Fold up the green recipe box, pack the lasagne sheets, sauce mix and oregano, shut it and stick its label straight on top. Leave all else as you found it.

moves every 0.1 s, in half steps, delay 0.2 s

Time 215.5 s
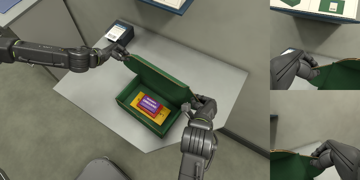C562 R536637307480563575597499526000t511533604i521541605m504545605r490549602l477555591e500634198 L477638354578563497496500400000t512466603i518457605m503454606r490451602l476460591e369595333

R434510506523540503500t504519492i498487494e395542523 L523508436503460475500t503487495i498513494m501511495e551584462
R432518497519532502500i498486494m500497498e422530501 L515516429502470479500i499516493m502513494l500494503e536592451
R431530482513522501500e451520474 L500530426501480485500t501487494i501514495m502509497l500494503e516596441
R435546467t501518492i503483493e465514452 L481542431500490492500t499483492i499511496m501505498e489586439
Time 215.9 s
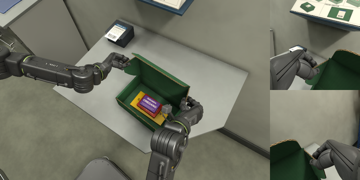C562 R527638306499553585600499502000t513534604i514547606m504546605r490546601l477555591e484641200 L479638345583553517520500402000t515466604i518453606m503455605r490454601l476461591e375607328

R442558458t502518492i503482493m500493497e465512442 L473552432t497482492i496513495m499507497e472578437
R451570455e452512441 L469562441500502498500t499483492m500509495e461570433
R462576459e450510448 L469568452e459562435
R474560475 L479554468e469542452
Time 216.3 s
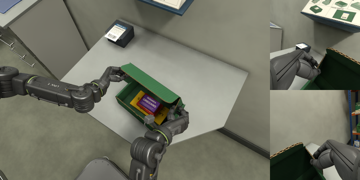C562 R519644299505550587600498496002t514534604i517549607m504548606r490546601l477555591e477644191 L474645335584550523526500404003t515466604i519449607m503453607r490454601l477459592e371621318

R485540487
hold
Rt501520492i497481493m500494498
hold
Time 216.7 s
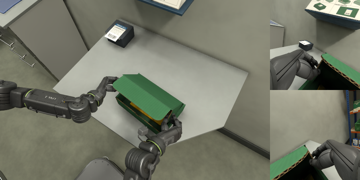C562 R516651295505550587600498496003t515533604i519549607m504546605r490546601l477555591e472645187 L471652332584549523526500404002t514467603i519450607m504453606r490454601l477459592e367626312

Lt503484493i497516494
R496506501 L505502497t501491497i498508497m500505498
R492506500501500504500e503500497 L502500502t500499500i501500500m500500501e495502497
R489506498501502504500e503500497 L499500504t500501500i501498500m500499500r500499500l500499500e490504492
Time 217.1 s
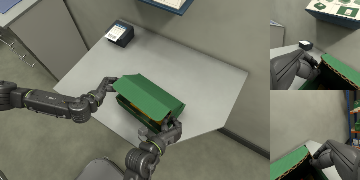C562 R516651295504550586600498496002t515533604i513548607m503547605r490546601l477555591e472645187 L471652332584550523526500403002t515467604i518450606m503454606r490454601l477459592e367626312

R485506497500504502500e503498497 L497500505t500501500i501498500m500498500r500498500l500498500e489508488
R485504497e503498497 Lt500501500i500497500m500497500r500497500l500497500e494506489
R487504497498500502500e503498497 Lt500502500i501497500m500496500r500496500l500496500
Re506500499 L487500488t499509500i500492499m500490499r500491501l500486500e487508487
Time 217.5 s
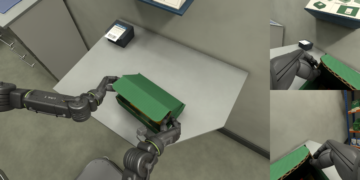C562 R515652295507550586600498493002t515534604i513549607m503547606r490546601l477555591e471645186 L470652333584550521525500403006t514469604i519448606m503452606r490452601l477457591e366627310

L467504470t499510501i499491499m500488499r500490501l500483500e466518466
L440500468503504503500t499504500i499497499m500496499r500496501l500492500e435516455
R496502499500498502500 L415486488508512508500t499506500i499497499m500496499r500494500l500492500e408488471
L414462509516520515500t499510500i499494500m500493500r500491500l501490500
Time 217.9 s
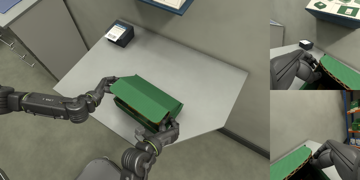C562 R514652295507550586600499492001t515534604i514548607m503547606r490546601l477555591e471645186 L466653330584550521524500403024t513477605i519440606m503441605r490443602l476443592e361629306

L431438519521528520500i499494500
L459420517524532523500
L482406510526532523500
Rt500519491i503482493 L501402504526532523500l500499500e486428556
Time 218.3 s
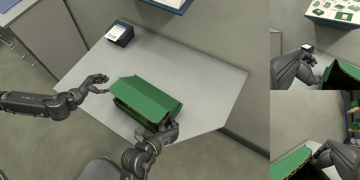C562 R514652295507550586600499492000t515534604i514548607m503547606r490546601l477555591e471645186 L454645331581557515510511401039t512486605i518435605m503435605r489435602l477433592e346620309

L516402497526534523500
L536418488524534525500
L556440475524534525500
L576462465524534525500
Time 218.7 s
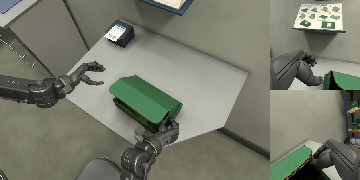C562 R514652295507550586600499492000t515534604i514548607m503547606r490546601l477555591e471645186 L455629332574566509489525404040t512487605i518434605m503434605r489434602l477432592e346609318

L585480459524534525500
L591490456524534523500e595516524
L591498456526534523500e597510522
L588502452526534523500e598504517
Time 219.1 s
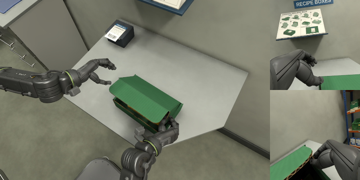C562 R514652295507550586600499492000t515534604i514548607m503546606r490546601l477555591e471645186 L468625326565576505467535412040t512487605i518434605m503434605r489434602l477432592e359612322

L585508447524534525500e597502512
L579514442524534525500e594500508
L574520437524534525500e591500503
L557528444521528520500e571504497
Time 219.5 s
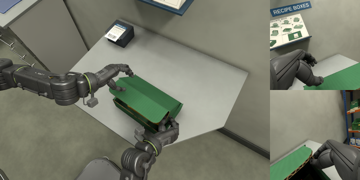C562 R514652295507550586600499492000t515534604i514548607m503546606r490546601l477555591e471644186 L482627317554584505445540426040t512487605i518434605m503434605r489434602l477432592e376612325

L532536460e539510491
R498502498t500510496i503490497m500497498 L510538479
R498502498t500501500i500501500m500501500 L498534490
R500500498t500499500r500501500l500501500 L495524495t501501500
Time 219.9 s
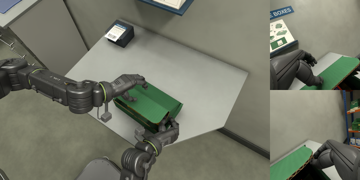C562 R514652295507550586600499492001t515534604i514548607m503546606r490546601l477555591e471645186 L490632310547588506433540438039t512486604i518434605m503434605r489434602l477432592e384614324

R502500498t500499500i498501499m500502500r500502500l500502500 Lt501502500
Rt500498499i499501499m500503500r500503500l500503500
Rt500498499i499502499m500504500r500504500l500504500 Lt501503500
R492500483t500491500i500509499m500508500r500509501l500509500
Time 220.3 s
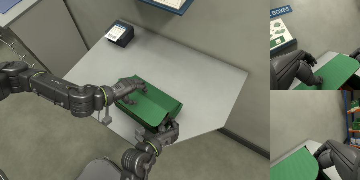C562 R514652295506550586600500493006t514531604i513550606m503548605r490548601l477557591e472644186 L489635310547588506433540438038t512485604i518434605m503434605r489434602l477432592e384615323

R475502460t499486501i502510500m500509500r500510501l500509500 Lt501503501
R477504440497494497500t499489501i502507500l500506500
R496502433492486492500t499496500i503503500l500501500e528480424 Lt501502501
R520498440487476487500i503500500l500498500
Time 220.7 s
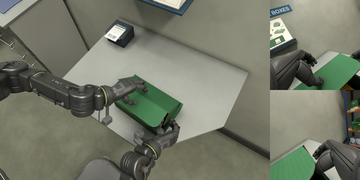C562 R511652290506550586600499493026t514520604i515559606m503557605r490558602l477566592e469644181 L489635310547588506433540438040t512487605i518434605m503434605r489434602l477432592e384615323

R534496452482470483500l500496500
R539496465480466482500i501499500l500495500
R542494478478464482500 Lt501502500
R545496488478464482500
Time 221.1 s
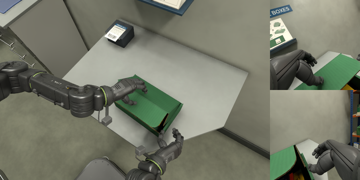C562 R515652281498558582599491509027t513520604i517559606m503558605r490559602l477562592e482638169 L489635310547588506433540438041t513488605i518434605m503434605r489434602l477432592e383615323

R547496498477464480500
R546496504479462480500t499504501i500494500m501494500r500495500l500495500 Lt501501500
R547494510479462480500t499509501
R546496514479464480500t500504500i500493499r500495500l500495500 Lt501500500
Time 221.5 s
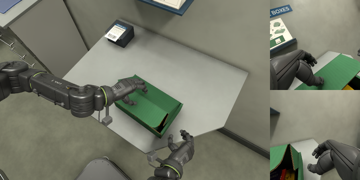C562 R522652280488568572593483531025t513520604i517557606m503557606r490558602l477560592e500628166 L489635310547588506433540438041t513488605i518434605m503434605r489434602l477432592e383615323

R545496521477464480500t500506500i500495500m500495500r500495500l500495500
R540498526477464480500t500504498i500496499m500498499r500496500l500496500 Lt501500499
R539498530477464480500t501510497i500495499m500497499
R536500533480464482500t500502500i500498500 Lt501500500
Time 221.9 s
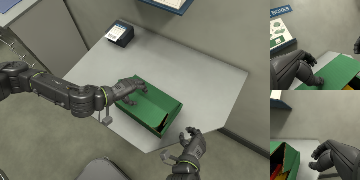C562 R530653283483578560582478553010t513528605i517550605m504551605r490552602l477553592e514617169 L489635310547588506433540438041t513488605i518434605m503434605r489434602l477432592e383615323

R532500536480464482500t501506498i500496499m500498499 Lt500499500
R527500539479464480500t501510496i500494498m500496499
R524500542477464480500t500497501i500502500m500501501
R522500542477464480500e540450569
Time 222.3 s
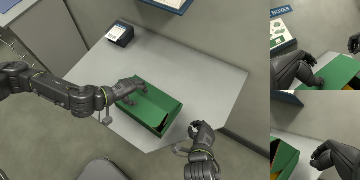C562 R536653289480587546567477571000t513535602i517545604m504548604r490551602l477552592e523609178 L489635310547588506433540437041t513488604i518434605m503434605r489434602l477432592e383615323

R520500545477464480500i500504501
R520500545479464480500
R518500545479464480500 Lt500499501
R516502546479462480500
